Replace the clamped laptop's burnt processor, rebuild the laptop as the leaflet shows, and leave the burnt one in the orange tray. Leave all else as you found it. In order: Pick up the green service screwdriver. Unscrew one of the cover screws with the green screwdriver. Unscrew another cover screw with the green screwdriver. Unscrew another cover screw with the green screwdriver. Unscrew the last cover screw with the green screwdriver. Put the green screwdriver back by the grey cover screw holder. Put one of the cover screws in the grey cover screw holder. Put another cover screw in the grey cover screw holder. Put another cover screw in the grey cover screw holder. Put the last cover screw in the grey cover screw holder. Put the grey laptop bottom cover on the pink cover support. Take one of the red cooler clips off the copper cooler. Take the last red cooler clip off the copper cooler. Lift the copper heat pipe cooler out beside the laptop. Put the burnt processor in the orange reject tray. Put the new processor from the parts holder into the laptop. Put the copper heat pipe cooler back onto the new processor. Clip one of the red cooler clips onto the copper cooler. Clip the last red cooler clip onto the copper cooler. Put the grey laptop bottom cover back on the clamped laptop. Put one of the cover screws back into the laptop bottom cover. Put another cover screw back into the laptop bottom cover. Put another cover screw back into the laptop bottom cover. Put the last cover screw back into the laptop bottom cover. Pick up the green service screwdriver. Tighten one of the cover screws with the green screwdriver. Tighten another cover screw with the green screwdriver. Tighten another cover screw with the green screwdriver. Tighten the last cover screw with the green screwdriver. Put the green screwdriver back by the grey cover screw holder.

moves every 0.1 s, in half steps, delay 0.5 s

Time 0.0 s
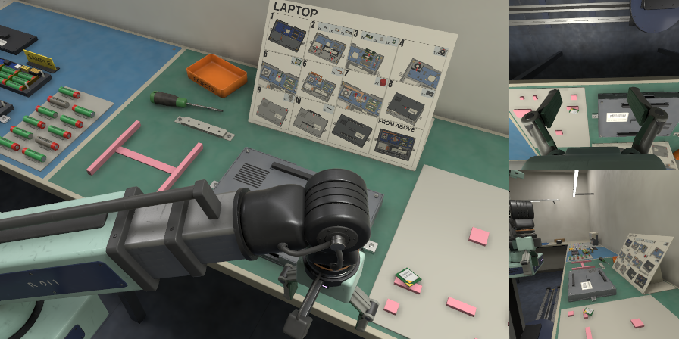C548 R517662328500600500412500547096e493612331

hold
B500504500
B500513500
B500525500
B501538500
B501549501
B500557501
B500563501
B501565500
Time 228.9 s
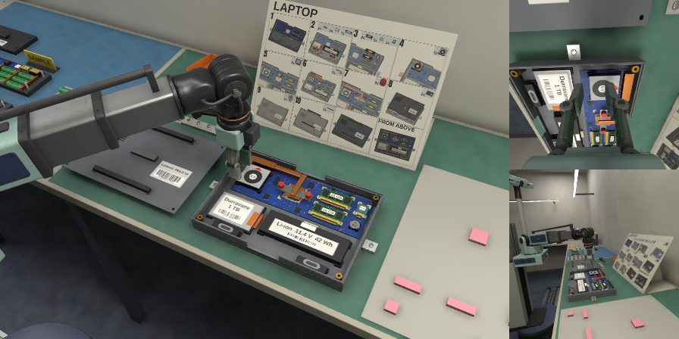C548 R480689426501600500548500588034e456634418

R353502556
R374506547
R402510537
R439510522
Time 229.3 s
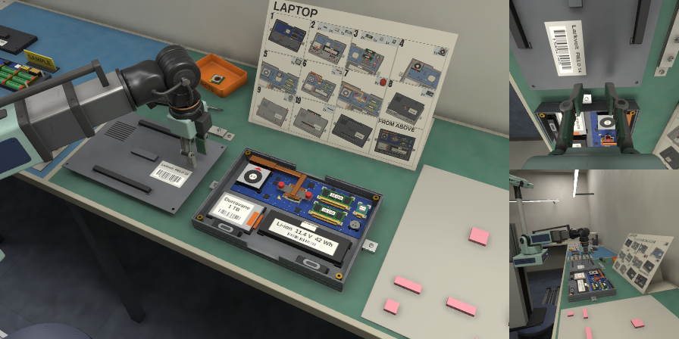C548 R455689435501600500548500588034e433634424

R469508513
hold
hold
hold
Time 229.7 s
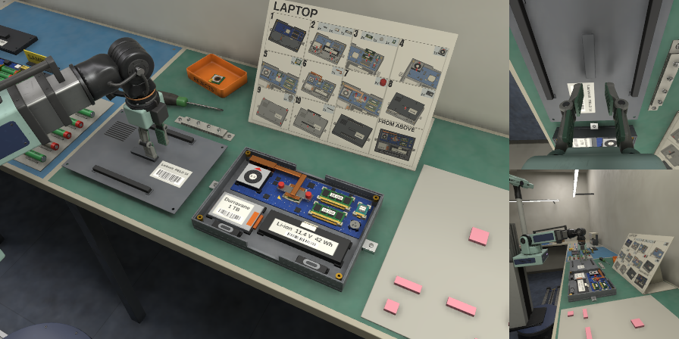C548 R432689444501600500548500588034e411635430

hold
R500516500499500502496
R501532498
R502538501
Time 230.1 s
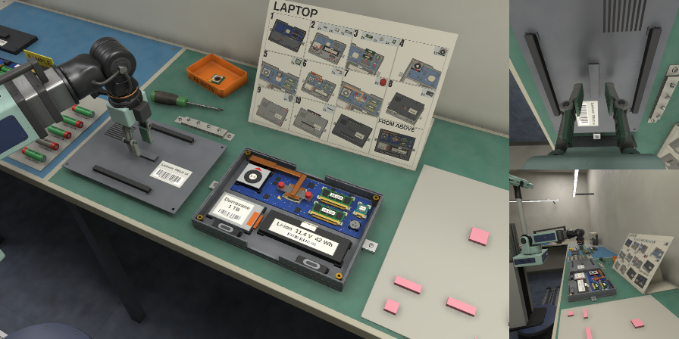C548 R425690447501600500548500588034e405636432

R502534501
R500522500
R500512500
hold
hold
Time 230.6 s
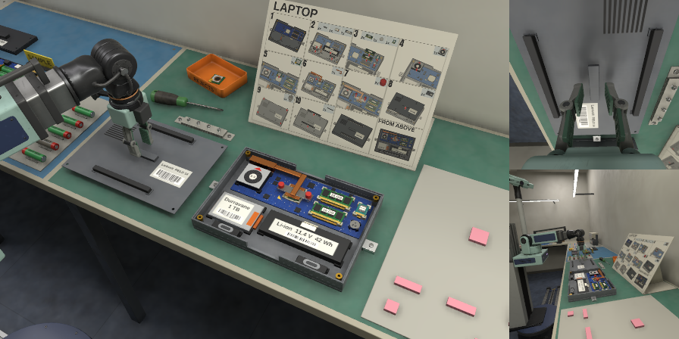C548 R425692447500600500548500588030e405637432

R500502500500500500470
hold
hold
hold
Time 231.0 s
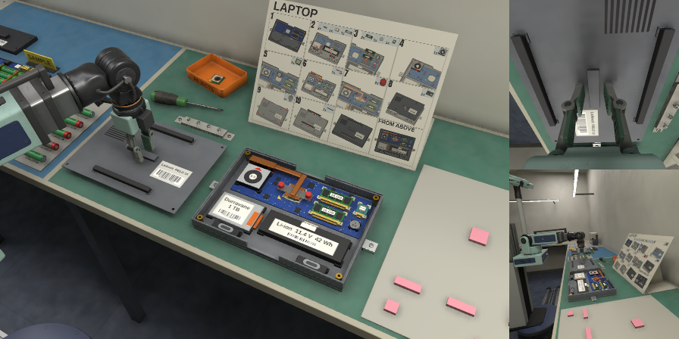C548 R425697447499600500548500588030e405641432

hold
hold
hold
hold
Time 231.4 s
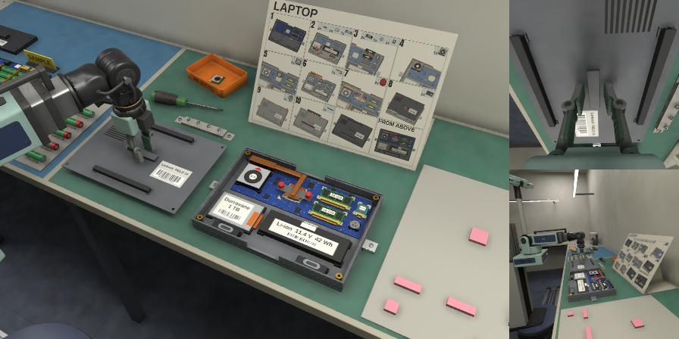C548 R425697447499600500548500588025e405641432

R506470496
R517446490
R553438472
R589450453
R620472435
R635486426
